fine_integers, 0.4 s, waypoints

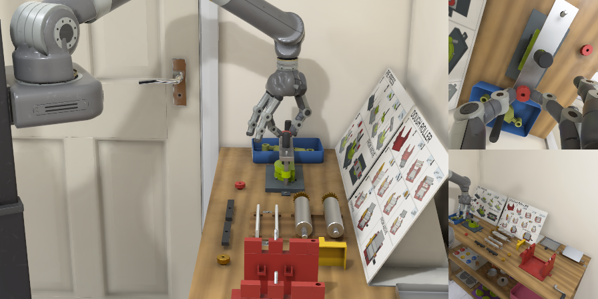R 730 112 928, 0 0 -100, -100 10 0, 21, tips 0 -24 175, 30 95 176, 0 21 177, -30 94 176. Base. Camera -260 -1647 1551, 39 86 -32, 91 -41 0
73006,11210,92765,-21070,23275,45,2148,0,-2400,17533,3034,9463,17640,0,2078,17712,-3034,9449,17626,0,0,0

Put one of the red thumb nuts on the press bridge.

73037,11149,92678,-17155,26283,38,686,0,-1467,17246,3034,9445,17650,0,560,17207,-3034,9436,17674,22,1,-1
